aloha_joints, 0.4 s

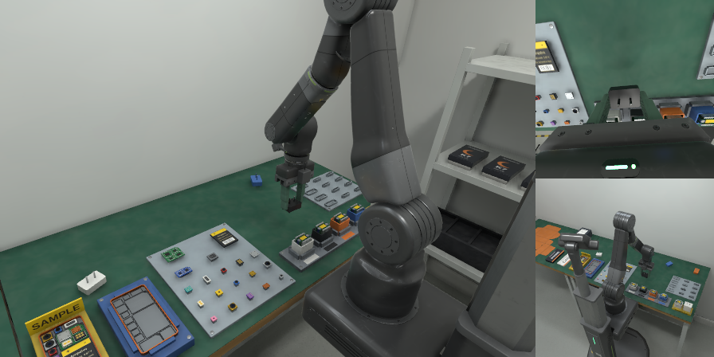R joints 3 32 111 4 41 -6, 403 -70 102, -6 5 -100, -1 -100 -5, 51. Torso joints 475. Base. Camera -154 569 643, 63 -61 -48, -66 -74 6
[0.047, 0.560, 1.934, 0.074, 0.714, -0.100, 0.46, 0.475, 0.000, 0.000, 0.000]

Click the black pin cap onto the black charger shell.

[0.175, 0.459, 2.086, 0.093, 0.728, -0.252, 0.37, 0.475, 0.000, 0.000, 0.000]
